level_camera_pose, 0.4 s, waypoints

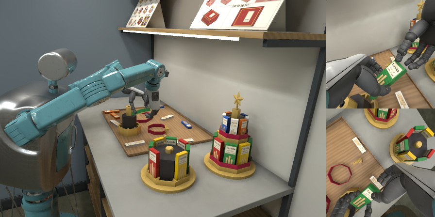R -62 363 1058, -41 63 66, 34 78 -53, 35, tips 15 22 125, 21 72 126, 4 72 126. L -102 393 1126, 22 91 -36, -85 0 -53, 40, tips 15 -17 124, 21 -72 125, 4 -72 125. Base. Camera 568, 1 32 95, 100 -3 0
R484591515459563566534578447035t500500500i500500500m500500500 L474598531522591464415500447040t500500500i500500500m500500500 B500500500

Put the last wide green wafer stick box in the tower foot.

R482593519458563565532577445017t500510500i500489500m500490500 L474598531522591464415500447025t501489498i500506499m500505499
